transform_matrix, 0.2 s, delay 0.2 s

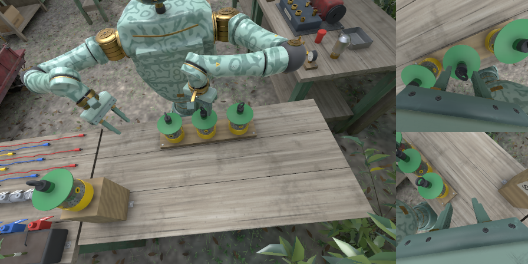R 432 -201 1059, 23 41 -88, 87 -50 0, 46. L 376 101 1009, -1 0 -100, -58 -82 1, 48. Base. Camera 814 117 1581, -51 -7 -86, 8 99 -12
right matrix: 0.442 0.867 0.231 0.432 0.764 -0.499 0.409 -0.201 0.470 -0.004 -0.883 1.059; gripper: 0.046
left matrix: 0.818 -0.575 -0.007 0.376 -0.575 -0.818 -0.004 0.101 -0.004 0.007 -1.000 1.009; gripper: 0.048
base: 0.000 0.000 0.000

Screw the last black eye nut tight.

right matrix: 0.442 0.867 0.231 0.432 0.763 -0.499 0.410 -0.201 0.471 -0.005 -0.882 1.059
left matrix: 0.956 0.293 -0.004 0.376 0.293 -0.956 -0.002 0.101 -0.005 0.001 -1.000 1.010
